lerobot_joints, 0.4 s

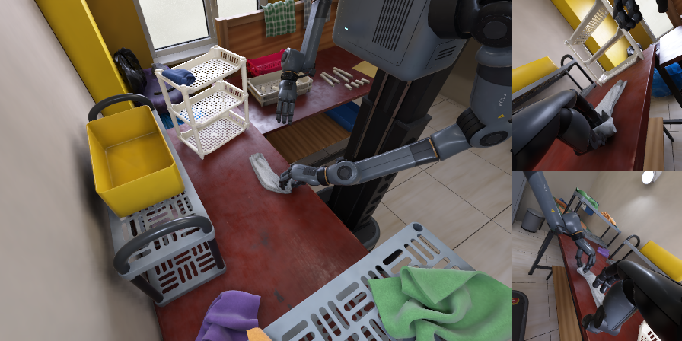R joints -60 64 -22 123 -22 13 33, 186 -224 132, 16 20 -97, 63 74 25, 52, tips 17 13 124, 27 81 125, 6 81 125, -16 81 121. L joints -28 14 -38 85 -62 12 50, 310 -12 23, 29 -30 -91, -63 65 -42, 9, tips 16 -32 123, 24 -57 125, 6 -59 125, -14 -62 121. Torso joints 801. Base. Camera 666 444 743, -29 -59 -75, -88 47 -3
{"right_j1.pos": -60.1, "right_j2.pos": 64.2, "right_j3.pos": -22.4, "right_j4.pos": 123.3, "right_j5.pos": -22.5, "right_j6.pos": 13.3, "right_j7.pos": 32.6, "right_grip.pos": 54, "right_thumb_x.pos": 16.7, "right_thumb_y.pos": 12.9, "right_thumb_z.pos": 123.5, "right_index_x.pos": 26.6, "right_index_y.pos": 80.8, "right_index_z.pos": 125.0, "right_middle_x.pos": 5.6, "right_middle_y.pos": 81.4, "right_middle_z.pos": 124.7, "right_ring_x.pos": -15.6, "right_ring_y.pos": 80.8, "right_ring_z.pos": 121.4, "left_j1.pos": -28.5, "left_j2.pos": 13.9, "left_j3.pos": -37.9, "left_j4.pos": 85.4, "left_j5.pos": -62.1, "left_j6.pos": 12.0, "left_j7.pos": 50.1, "left_grip.pos": 10, "left_thumb_x.pos": 16.5, "left_thumb_y.pos": -32.1, "left_thumb_z.pos": 123.3, "left_index_x.pos": 24.3, "left_index_y.pos": -56.7, "left_index_z.pos": 125.4, "left_middle_x.pos": 5.6, "left_middle_y.pos": -58.7, "left_middle_z.pos": 124.8, "left_ring_x.pos": -13.9, "left_ring_y.pos": -62.3, "left_ring_z.pos": 120.6, "t1.pos": 800.9, "forward.pos": 0.0, "left.pos": 0.0, "turn_left.pos": 0.0}

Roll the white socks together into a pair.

{"right_j1.pos": -60.0, "right_j2.pos": 64.3, "right_j3.pos": -22.4, "right_j4.pos": 123.3, "right_j5.pos": -22.4, "right_j6.pos": 13.2, "right_j7.pos": 32.7, "right_grip.pos": 54, "right_thumb_x.pos": 16.4, "right_thumb_y.pos": 12.5, "right_thumb_z.pos": 123.7, "right_index_x.pos": 26.4, "right_index_y.pos": 81.0, "right_index_z.pos": 125.0, "right_middle_x.pos": 5.6, "right_middle_y.pos": 81.4, "right_middle_z.pos": 123.9, "right_ring_x.pos": -15.9, "right_ring_y.pos": 80.8, "right_ring_z.pos": 121.7, "left_j1.pos": -27.7, "left_j2.pos": 14.4, "left_j3.pos": -38.6, "left_j4.pos": 85.0, "left_j5.pos": -62.4, "left_j6.pos": 10.9, "left_j7.pos": 51.1, "left_grip.pos": 0, "left_thumb_x.pos": 16.5, "left_thumb_y.pos": -37.8, "left_thumb_z.pos": 123.5, "left_index_x.pos": 23.2, "left_index_y.pos": -47.8, "left_index_z.pos": 124.1, "left_middle_x.pos": 5.6, "left_middle_y.pos": -50.1, "left_middle_z.pos": 124.1, "left_ring_x.pos": -13.7, "left_ring_y.pos": -55.9, "left_ring_z.pos": 120.7, "t1.pos": 800.7, "forward.pos": 0.0, "left.pos": 0.0, "turn_left.pos": 0.0}
